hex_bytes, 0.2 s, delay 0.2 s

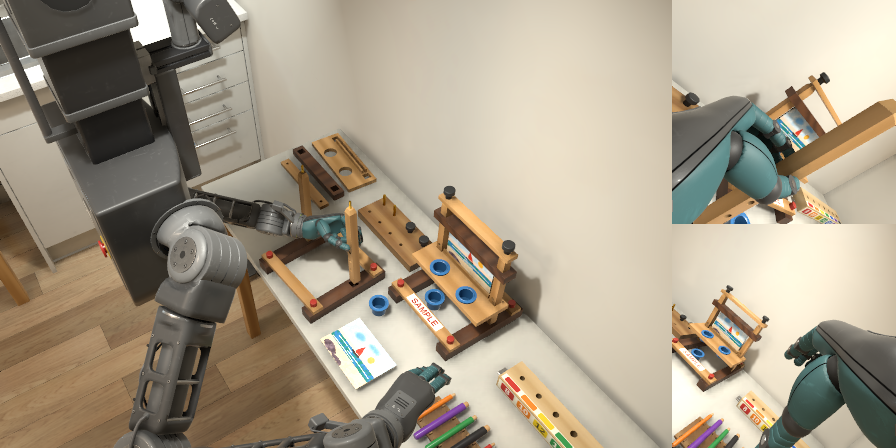R 95 994 511, 26 91 32, 57 -41 71, 96, tips 15 -12 123, 21 106 124, 4 106 125, -13 107 122. L -2 1185 1028, 59 0 -81, -81 0 -59, 15, tips 15 -31 124, 24 -61 125, 6 -62 125, -10 -43 56. Base. Camera 1366, -2 73 68, 100 3 0

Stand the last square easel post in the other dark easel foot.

8008008008008008000008008008008008008008008008008008008007BF7F88008167F27C6FF1800800800800800800800800800800800800800800800
